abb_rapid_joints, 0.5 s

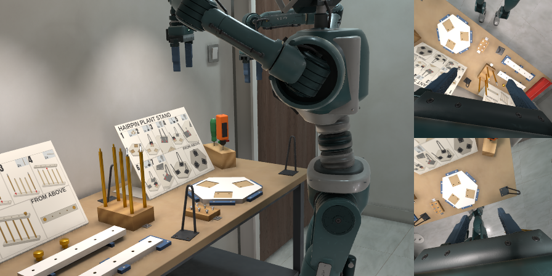R joints 20 116 -9 125 -64 87 -128, 297 -391 410, -1 -2 -100, -42 -91 2, 65. L joints 122 9 -96 75 -59 97 -113, 445 -11 499, 0 0 -100, 0 100 0, 110. Torso joints 503. Base. Camera -51 1467 647, 27 -93 -24, -96 -27 -4
T_ROB_R: MoveAbsJ [19.6,116.0,-8.8,124.8,-63.6,86.9,-128.0], vmax, fine, tool0;
T_ROB_R: g_MoveTo 65.2;
T_ROB_L: MoveAbsJ [121.7,8.6,-95.5,75.3,-59.5,97.3,-112.8], vmax, fine, tool0;
T_ROB_L: g_MoveTo 110.0;
Set_torso [502.7];
Set_base [0.0,0.0,0.0];

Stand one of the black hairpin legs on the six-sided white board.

T_ROB_R: MoveAbsJ [25.7,122.3,-27.7,127.0,-65.7,77.3,-99.9], vmax, fine, tool0;
T_ROB_R: g_MoveTo 38.1;
T_ROB_L: MoveAbsJ [121.7,8.6,-95.6,75.4,-59.5,97.3,-112.8], vmax, fine, tool0;
Set_base [-0.3,-0.2,0.0];
